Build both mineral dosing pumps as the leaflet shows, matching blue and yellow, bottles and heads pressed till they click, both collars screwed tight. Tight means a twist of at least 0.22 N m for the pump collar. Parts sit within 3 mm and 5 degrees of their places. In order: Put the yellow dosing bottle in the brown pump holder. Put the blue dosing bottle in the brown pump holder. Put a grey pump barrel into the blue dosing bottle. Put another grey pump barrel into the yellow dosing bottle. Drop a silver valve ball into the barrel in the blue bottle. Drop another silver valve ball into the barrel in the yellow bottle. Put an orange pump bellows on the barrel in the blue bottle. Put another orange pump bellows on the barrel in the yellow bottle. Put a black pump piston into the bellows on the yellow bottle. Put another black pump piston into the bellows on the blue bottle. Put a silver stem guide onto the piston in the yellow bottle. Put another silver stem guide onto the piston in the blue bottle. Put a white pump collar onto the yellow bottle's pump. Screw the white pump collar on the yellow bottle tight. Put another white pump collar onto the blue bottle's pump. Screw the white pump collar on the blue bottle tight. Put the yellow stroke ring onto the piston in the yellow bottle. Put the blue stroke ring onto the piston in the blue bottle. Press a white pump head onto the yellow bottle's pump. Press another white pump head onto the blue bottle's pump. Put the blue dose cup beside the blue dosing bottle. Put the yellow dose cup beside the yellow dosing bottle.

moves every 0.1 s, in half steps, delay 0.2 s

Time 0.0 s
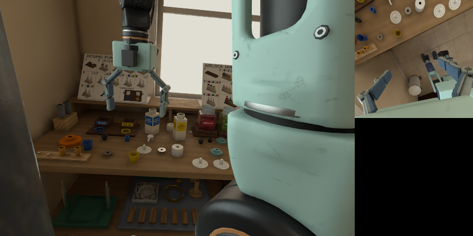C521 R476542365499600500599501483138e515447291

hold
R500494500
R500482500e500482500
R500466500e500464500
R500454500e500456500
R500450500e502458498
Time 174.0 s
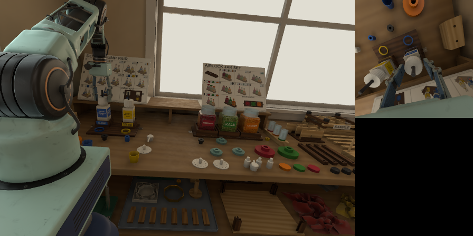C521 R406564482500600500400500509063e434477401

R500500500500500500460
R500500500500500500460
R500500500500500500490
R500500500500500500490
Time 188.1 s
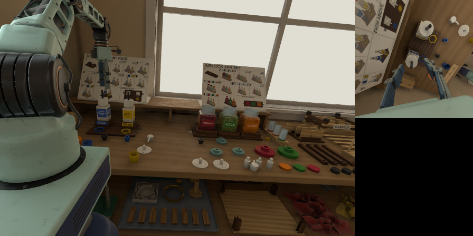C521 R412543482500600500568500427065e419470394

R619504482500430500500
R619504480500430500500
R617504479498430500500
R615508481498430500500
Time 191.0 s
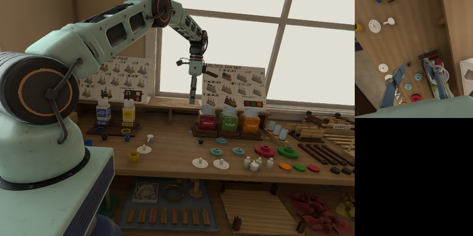C521 R527552465500600500507500600065e484474389

B499480500
R500500500 B500477500
B500474500
B500472500
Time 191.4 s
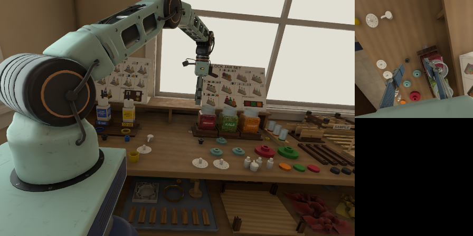C521 R534552465500600500507500600065e491474389

B499471500
R500500500 B499469500
B499467500
B500466500
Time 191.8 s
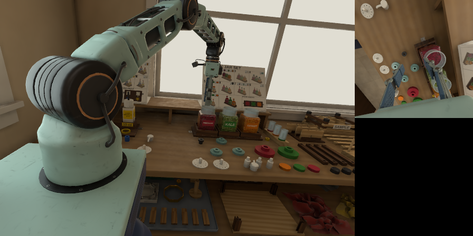C521 R547552465500600500507500600065e504474389

B500465500
B499463500
B499462500
B499462500
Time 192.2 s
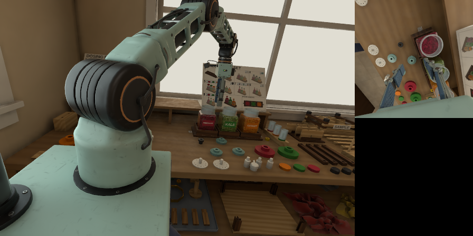C521 R562552465500600500507500600065e519474389

B500462501
B500461501
B499460500
B499461500
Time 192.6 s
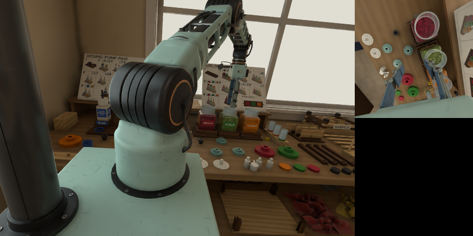C521 R578552464500600500507500600065e535474389

B499462500
B500462500
B500462500
B499464500
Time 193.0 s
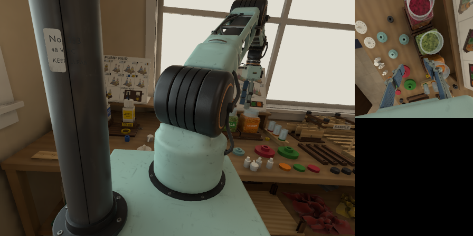C521 R596552464500600500507500600065e553474388

B499465500
B499467500
B500468500
B500470500
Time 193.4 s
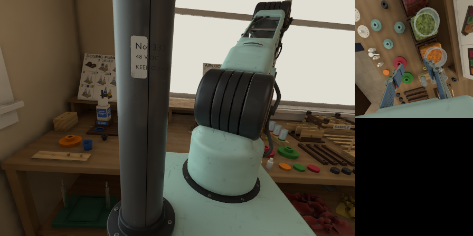C521 R612552464500600500507500600065e569474388

B500471500
B499474500
B499476500
B499478500
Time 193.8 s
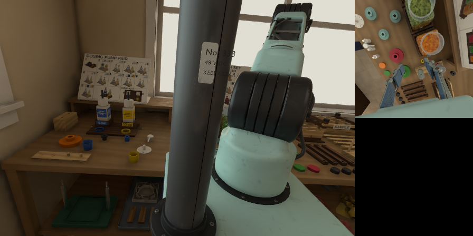C521 R626552464500600500507500600065e583474388

B500481500
B500483500
B500486500
B500488500
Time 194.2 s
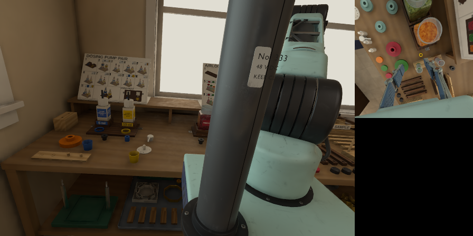C521 R636552464500600500507500600065e593474388

B500491500
B500494500
hold
hold
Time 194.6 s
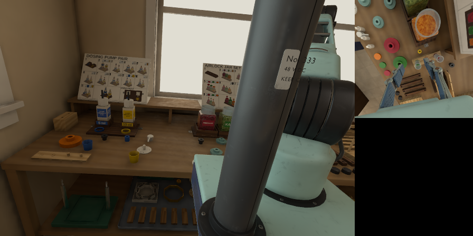C521 R641552464500600500507500600065e598474388

hold
R500512504
R501528508
R500550514
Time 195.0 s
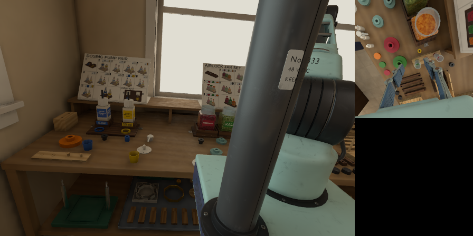C521 R641552464500600500507500600065e598474388

R500566520
R501580524
R501586526
R501584524
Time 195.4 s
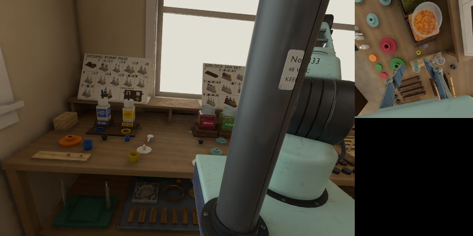C521 R641562467500600499507501600065e600480391

R500574520
R501556512
R499536506
R500516502
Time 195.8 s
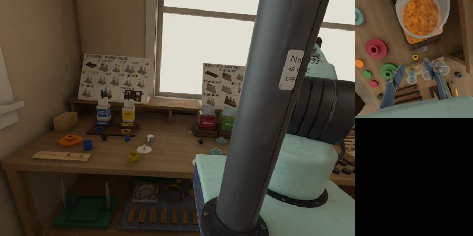C521 R641580472500600499507501600065e601494396

hold
hold
hold
hold
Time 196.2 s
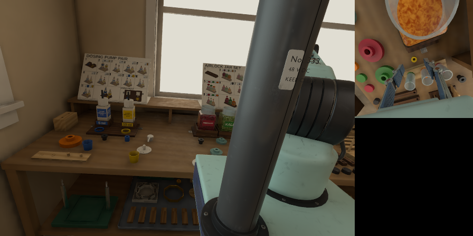C521 R641585473500600499507501600065e601497397

R500510500500500500477
R500520500
R500538498
R500550498
R502554498
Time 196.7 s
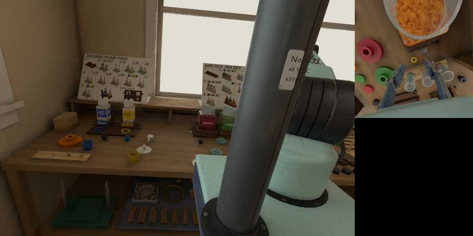C521 R641587473500600500507500600058e601498397

R502546500
R500534500
R500522500
R500510500
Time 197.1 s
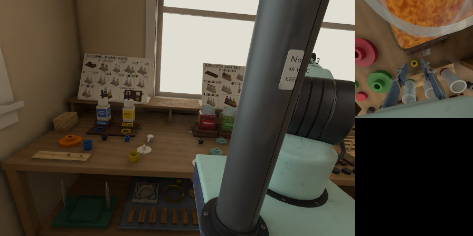C521 R642598472500600499507501600042e602504398

hold
hold
hold
hold
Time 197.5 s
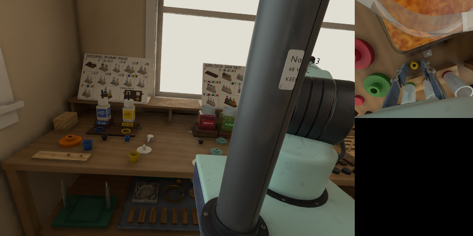C521 R642601472500600499507501600042e602506398

R500500500500500500460
R500500500500500500460
R500500500500500500460
hold
hold
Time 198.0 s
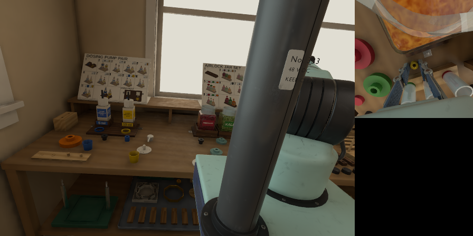C521 R642601472500600499507501600025e602505398

hold
R500496500
R500478500
R500452500
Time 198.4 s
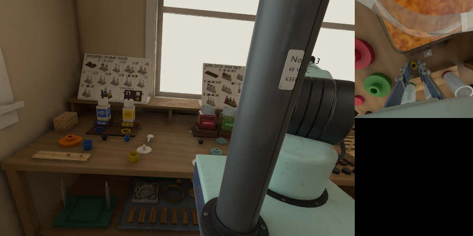C521 R642601472500600499507501600022e602505398

R500418500
R498394500500502500500
R492378499500512500500
R480374498500524502500
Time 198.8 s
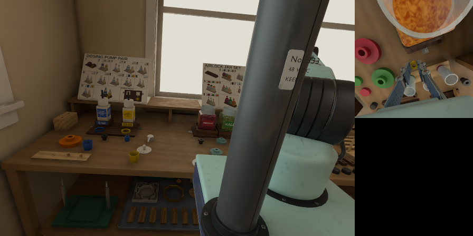C521 R642588472500600500508500600022e602499397

R460382495498536502500
R438396495498542500500
R410422491498544500500
R389448489498544500500
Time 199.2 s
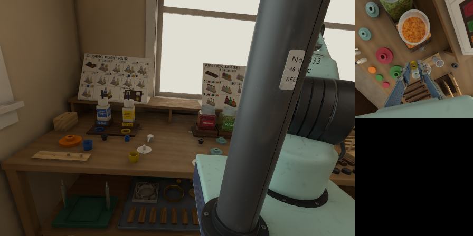C521 R635561472500600500528500596022e598484394

R381468488498542500500
R379474488500542500500
R377474487500544500500e424448477
R375474487500544502500e426456479
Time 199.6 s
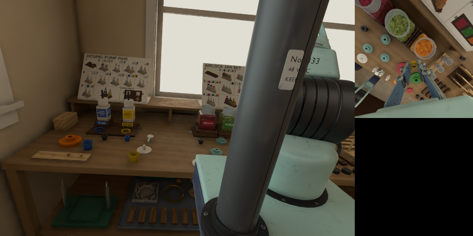C521 R611551469501600500558500581022e583465389

R377476487498544502500
R379476488498544500500
R379476488500542500500
R385476488500540500500
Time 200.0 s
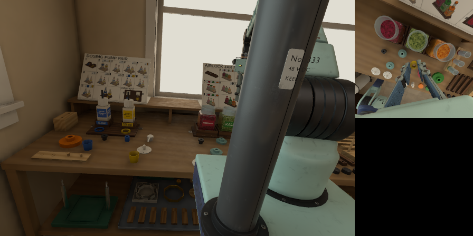C521 R583545466500600500582500557022e567454383

R412482492500532502500
R442488495500522502500
R472496497
hold
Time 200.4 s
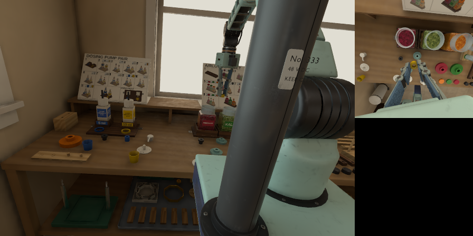C521 R561540463500600500594499533022e556450378

hold
hold
hold
hold
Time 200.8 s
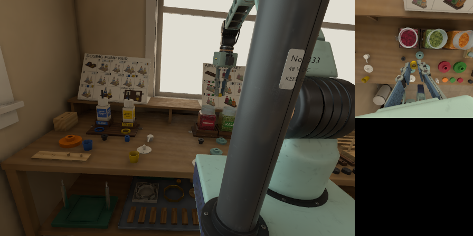C521 R559540463500600500595500531022e554449378

hold
B500502500
B500505500
B500509500
B500512500
B500514500
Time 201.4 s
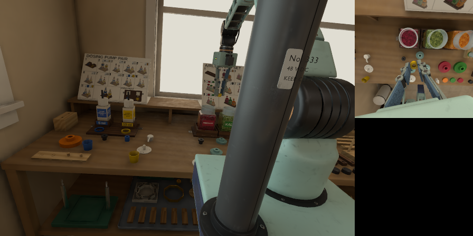C521 R558540463500600500595500531022e553449378

B501516500
B501519500
B500522500
B500524500
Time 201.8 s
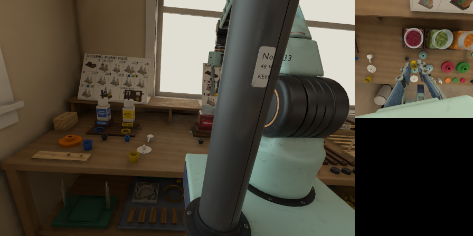C521 R552540463500600500595500531022e547449378

B501526500
B501528500
B500530500
B500532499
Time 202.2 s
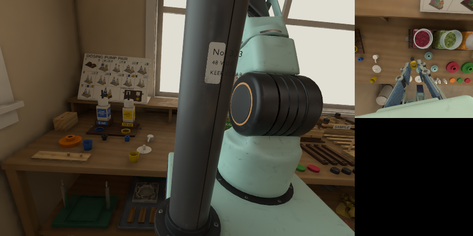C521 R542540463500600500595500531022e537449378

B501534499
B501534500
B501535500
B500537500
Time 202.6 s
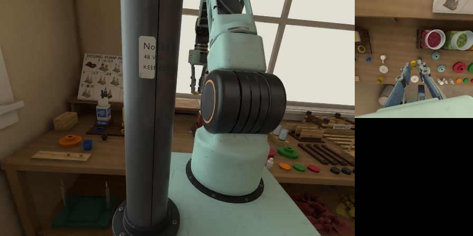C521 R528540463500600500595500531022e523449378

B500538500
B501539500
B501539500
B501539500
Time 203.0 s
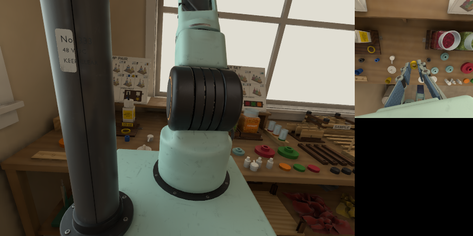C521 R512540463500600500595500531022e507449379

B501539500
B501539500
B500538500
B500537499
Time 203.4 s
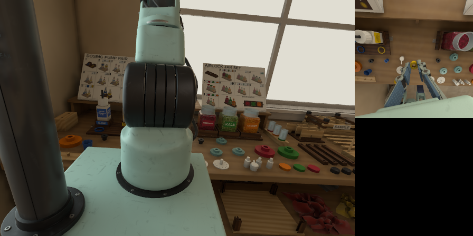C521 R494540464500600500595500531022e489449379

B501536499
B501536500
B501535500
B500533500
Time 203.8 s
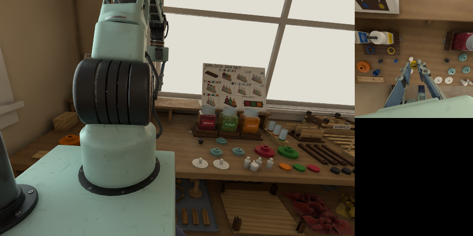C521 R478540464500600500595500531022e473449379

B500531500
B501530500
B501528500
B500526500
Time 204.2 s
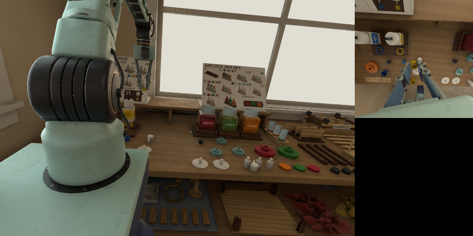C521 R463540464500600500595500531022e458449379

B500523500
B501521500
B501518500
B500516500
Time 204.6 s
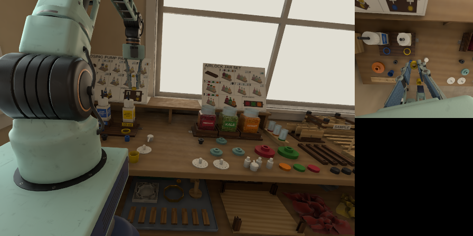C521 R451540464500600500595500531022e446449379

B500513500
B500510500
B500507500
B500505500
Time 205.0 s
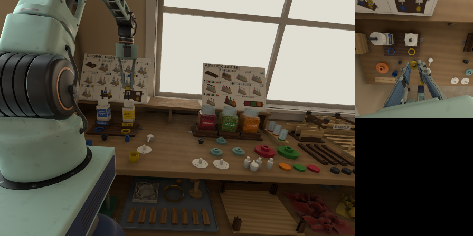C521 R444540464500600500595500531022e439449380

hold
hold
hold
R499502510
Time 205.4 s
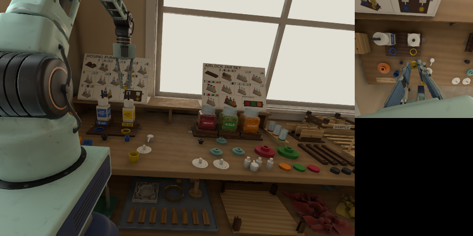C521 R442540464500600500595500531022e437449380

R497504524
R499510542
R497512558
R496514566
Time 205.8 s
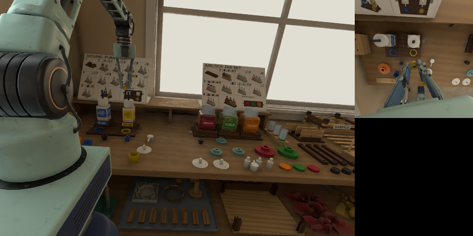C521 R442540467500600500595500531022e437451382

R497516562
R497516544
R499514524
R499506510
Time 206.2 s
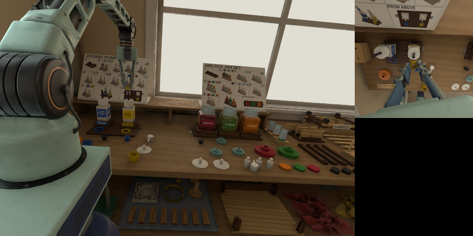C521 R441543480500600499595500531022e437464394

R500502502
hold
hold
hold
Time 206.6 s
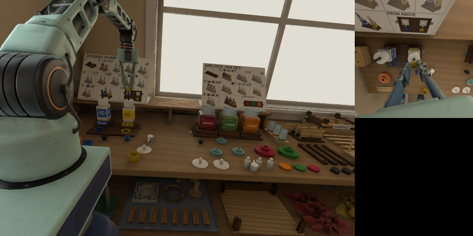C521 R441545483500600500595500531022e437467396

R500502500
R502504500
R502506500
R500508500
R500508500
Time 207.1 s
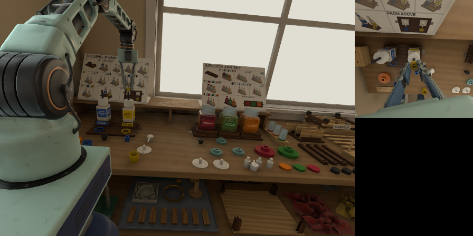C521 R441546483500600500595500531022e437467396

R500510500
R500510500
R500510500
R500510500
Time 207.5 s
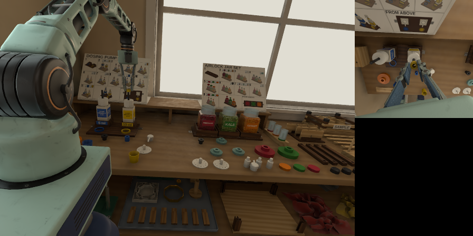C521 R441547483500600500595500531022e438468396

R500510500
R500510500
R500510500
R500510500
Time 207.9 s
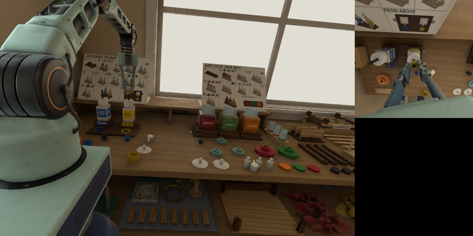C521 R441550483500600500595500531022e437468397

R500510500
R500510500
R500510500
R500510500
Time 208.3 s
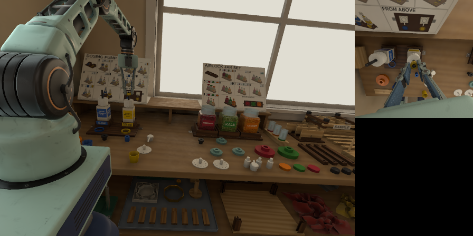C521 R441552483500600500595500531022e437468397

R500510500
R500510500
R500510500
R500510500
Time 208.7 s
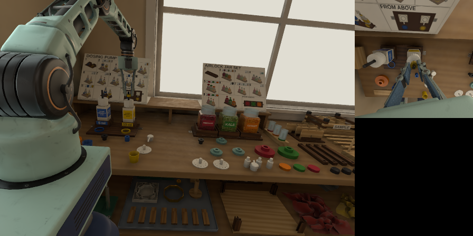C521 R441554483500600500595500531022e437469397

R500510500
R500510500
R500510500
R500510500
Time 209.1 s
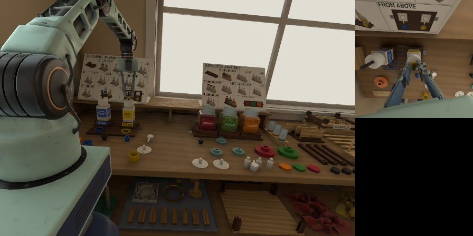C521 R441556483500600500595500531022e437469398

R500510500
hold
hold
R500500500500500500520
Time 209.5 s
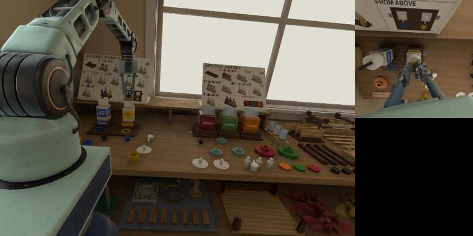C521 R441559483500600500595500531022e437470398

hold
hold
R500500500
hold
